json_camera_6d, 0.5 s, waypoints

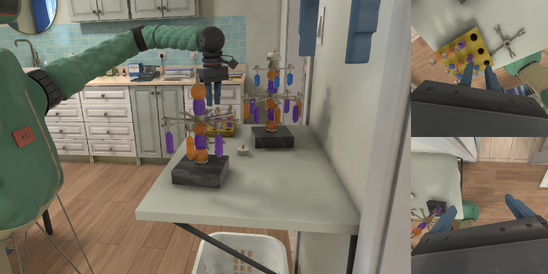R 145 -104 353, 3 95 32, 9 32 -94, 110. L 28 -124 1058, 3 95 31, -76 23 -60, 26. Base. Camera 345, -4 -95 -32
{"right": {"position": [0.145, -0.104, 0.353], "rotation": [0.995, -0.063, 0.079, 0.095, 0.317, -0.944], "gripper": 0.110}, "left": {"position": [0.028, -0.124, 1.058], "rotation": [0.645, 0.217, -0.733, -0.764, 0.226, -0.604], "gripper": 0.026}, "base": [0.000, 0.000, 0.000]}

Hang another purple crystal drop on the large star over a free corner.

{"right": {"position": [0.145, -0.104, 0.353], "rotation": [0.995, -0.064, 0.078, 0.095, 0.316, -0.944], "gripper": 0.110}, "left": {"position": [0.038, -0.127, 1.088], "rotation": [0.599, 0.238, -0.764, -0.800, 0.218, -0.559], "gripper": 0.026}, "base": [0.000, 0.000, 0.000]}
